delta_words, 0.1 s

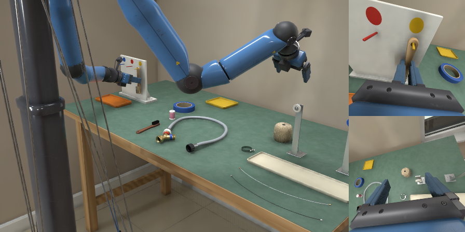R 419 329 1311, 36 70 61, 75 18 -64, 94. L -200 538 1983, 69 32 65, 69 0 -73, 14. Base. Camera 666, 0 35 94, 100 0 0

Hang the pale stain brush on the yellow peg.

R right 0 L right 0 open 26 B500500500
